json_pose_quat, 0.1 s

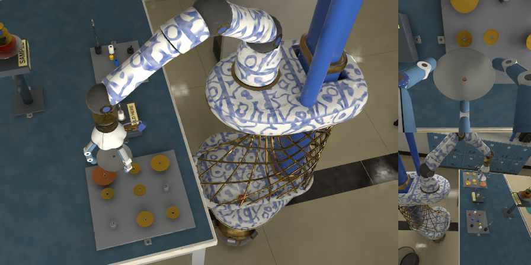R 555 212 916, 1 1 -100, 48 88 1, 95, tips 0 -57 147, 49 28 147, -47 27 146. Base. Camera 525 939 2028, -17 -55 -82, -97 25 3
{"arm": {"position": [0.555, 0.212, 0.916], "rotation": [0.004, 0.249, 0.968, 0.006], "gripper": 0.095, "thumb": [0.000, -0.057, 0.147], "index": [0.049, 0.028, 0.147], "middle": [-0.047, 0.027, 0.146]}, "base": [0.000, 0.000, 0.000]}

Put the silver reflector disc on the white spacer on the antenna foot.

{"arm": {"position": [0.546, 0.171, 0.922], "rotation": [0.003, 0.249, 0.968, 0.003], "gripper": 0.080, "thumb": [0.000, -0.052, 0.147], "index": [0.042, 0.024, 0.147], "middle": [-0.039, 0.022, 0.146]}}
